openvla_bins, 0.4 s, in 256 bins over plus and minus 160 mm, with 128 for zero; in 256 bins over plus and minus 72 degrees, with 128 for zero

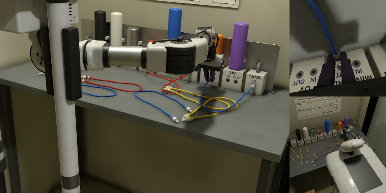R 272 -77 1432, 21 67 71, -86 -21 46, 12. Base. Camera 479, 4 -93 -36

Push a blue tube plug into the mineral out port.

132 126 135 128 128 128 1 128 128 128
